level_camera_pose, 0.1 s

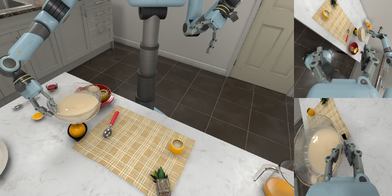R -342 541 508, 64 70 -32, -71 38 -59, 7. L 243 307 730, -53 71 -47, -79 -61 -3, 104. Camera 1454, 5 65 76, 100 -7 0
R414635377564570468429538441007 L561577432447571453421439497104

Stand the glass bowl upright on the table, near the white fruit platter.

R414634368560569460421543456000 L561577433447571453421439498104
